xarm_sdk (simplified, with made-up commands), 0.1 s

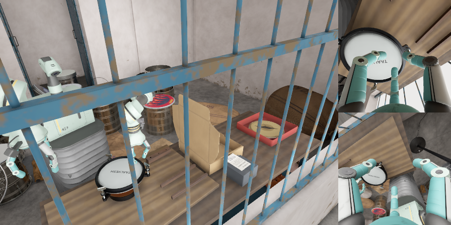R 560 -277 405, 0 1 -100, -94 -34 -1, 91, tips 0 -54 146, 47 27 147, -47 26 147. L 548 87 189, 0 0 -100, 55 84 0, 42, tips 0 29 146, 25 -15 147, -25 -14 146. Base. Camera 1201 -371 822, -61 65 -46, 75 66 -6
right.set_servo_cartesian([560.0, -276.7, 405.1, -179.6, 0.2, -69.8])
right.set_gripper_position(547)
right.move_thumb(0.0, -53.7, 146.5)
right.move_index(46.5, 26.6, 146.9)
right.move_middle(-46.9, 26.4, 146.6)
left.set_servo_cartesian([548.2, 86.8, 189.3, -179.8, -0.2, 146.6])
left.set_gripper_position(250)
left.move_thumb(0.0, 28.6, 146.4)
left.move_index(25.4, -14.6, 146.6)
left.move_middle(-25.0, -14.5, 146.4)
base.move(0.0, 0.0, 0.0)

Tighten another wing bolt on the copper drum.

right.set_servo_cartesian([559.9, -276.6, 405.4, -179.6, 0.2, -69.8])
right.set_gripper_position(549)
right.move_thumb(0.0, -53.8, 146.5)
right.move_index(47.0, 26.6, 146.8)
right.move_middle(-46.7, 26.2, 146.6)
left.set_servo_cartesian([575.8, 95.4, 189.6, -180.1, 0.0, 168.9])
left.set_gripper_position(252)
left.move_thumb(0.0, 28.7, 146.4)
left.move_index(25.3, -14.5, 146.6)
left.move_middle(-25.0, -14.8, 146.9)
